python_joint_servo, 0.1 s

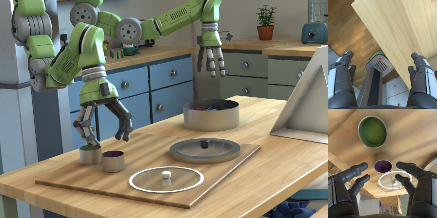R joints 30 -3 32 90 136 126 46, 488 -428 84, 27 -15 -95, 50 87 0, 60, tips 18 -38 139, 18 38 139, -18 39 147, -18 -39 147. L joints 25 -24 81 57 118 151 -134, 431 360 127, 0 0 -100, 69 -73 0, 126, tips 18 74 147, 18 -74 147, -18 -74 147, -18 74 147. Torso joints 779. Base. Camera 1224 -1503 446, -46 86 -22, 89 46 -5
right.servo_j([0.517, -0.047, 0.556, 1.566, 2.366, 2.197, 0.798])
right.gripper.move(0.060)
right.move_thumb(0.018, -0.038, 0.139)
right.move_index(0.018, 0.038, 0.139)
right.move_middle(-0.018, 0.039, 0.147)
right.move_ring(-0.018, -0.039, 0.147)
left.servo_j([0.433, -0.419, 1.414, 0.987, 2.052, 2.628, -2.334])
left.gripper.move(0.126)
left.move_thumb(0.018, 0.074, 0.147)
left.move_index(0.018, -0.074, 0.147)
left.move_middle(-0.018, -0.074, 0.147)
left.move_ring(-0.018, 0.074, 0.147)
torso.move(0.779)
base.move(0.000, 0.000, 0.000)

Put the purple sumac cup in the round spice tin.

right.servo_j([0.511, -0.039, 0.500, 1.557, 2.419, 2.107, 0.857])
right.move_middle(-0.018, 0.039, 0.146)
right.move_ring(-0.018, -0.040, 0.147)
